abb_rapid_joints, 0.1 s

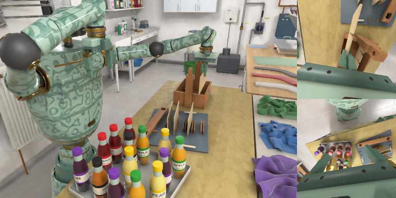R joints 135 31 -78 112 -97 131 -138, 333 -102 1207, 0 0 -100, 0 100 0, 110. L joints 102 37 -64 43 126 -141 -30, 621 424 1064, 0 -1 -100, -100 -4 0, 3. Torso joints 281. Base. Camera 826 -724 1440, -39 82 -42, 91 42 -2
T_ROB_R: MoveAbsJ [135.1,30.9,-78.2,111.9,-96.8,130.6,-138.0], vmax, fine, tool0;
T_ROB_R: g_MoveTo 110.0;
T_ROB_L: MoveAbsJ [102.3,37.2,-64.0,42.7,125.7,-141.4,-30.2], vmax, fine, tool0;
T_ROB_L: g_MoveTo 3.3;
Set_torso [281.5];
Set_base [0.0,0.0,0.0];

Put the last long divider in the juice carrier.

T_ROB_L: MoveAbsJ [101.5,43.1,-62.7,44.2,126.1,-143.0,-33.8], vmax, fine, tool0;
T_ROB_L: g_MoveTo 0.3;
